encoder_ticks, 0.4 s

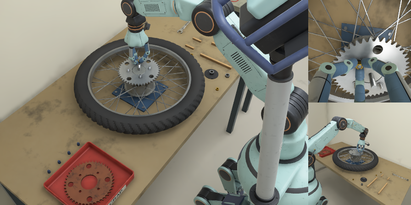R joints -1 38 64 3 71 -162, 585 24 145, -7 6 -100, -95 31 8, 9, tips 0 -13 147, 11 6 147, -10 6 146. Torso joints 194. Base. Camera -168 777 1083, 44 -49 -75, -76 -66 -1
2038,2486,2775,2086,2856,202,9,0,-13,147,11,6,147,-10,6,146,194,0,0,2048

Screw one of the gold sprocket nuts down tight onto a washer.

2036,2486,2774,2083,2857,783,0,0,-6,144,1,1,142,-2,0,142,194,0,0,2048
